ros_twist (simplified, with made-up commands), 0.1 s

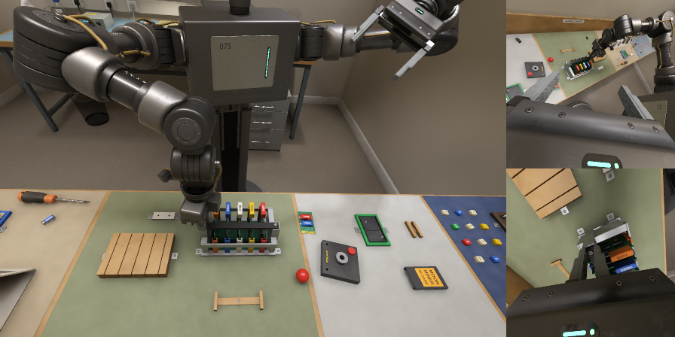R 544 -213 119, 0 0 -100, -89 45 0, 14. L 452 199 471, 26 -77 -58, -79 -51 33, 110. Base. Camera 873 -222 639, -66 26 -71, 29 95 7

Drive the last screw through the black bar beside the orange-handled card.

right_twist: {linear: {x: -0.007, y: 0.007, z: 0.004}, angular: {x: 0.01, y: 0.01, z: 2.27}}
right_gripper: {position: 0.014}
left_twist: {linear: {x: 0.000, y: 0.000, z: 0.000}, angular: {x: 0.00, y: 0.00, z: 0.00}}
left_gripper: {position: 0.110}
cmd_vel: {linear: {x: 0.000, y: 0.000}, angular: {z: 0.00}}
